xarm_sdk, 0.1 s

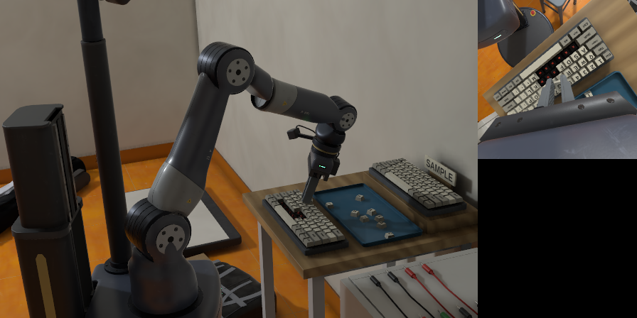R 389 268 64, -35 1 -94, 4 100 -1, 15. Camera 300 -1347 816, -4 93 -37, 100 2 -6
arm.set_servo_cartesian([388.7, 268.4, 64.5, -179.6, -20.2, 177.3])
arm.set_gripper_position(117)

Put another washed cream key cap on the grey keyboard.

arm.set_servo_cartesian([367.9, 263.2, 60.8, -180.0, -20.5, 194.5])
arm.set_gripper_position(96)
